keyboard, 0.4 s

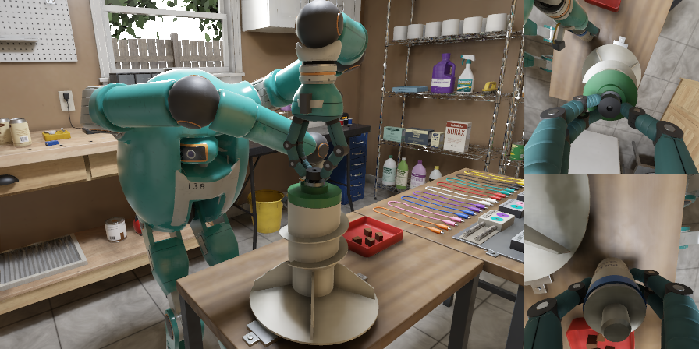R 110 411 782, 0 100 1, -56 -1 83, 48, tips 0 -32 144, 12 32 146, -12 34 146. L 89 171 588, -1 100 0, 76 1 -65, 23, tips 0 20 145, 12 -22 146, -12 -19 146. Base. Camera 459, -1 29 96, 100 3 0

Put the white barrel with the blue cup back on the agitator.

R> x15 L> a2 e51 x15 thumb 0 -1 -1 index 0 3 -1 middle 0 2 0
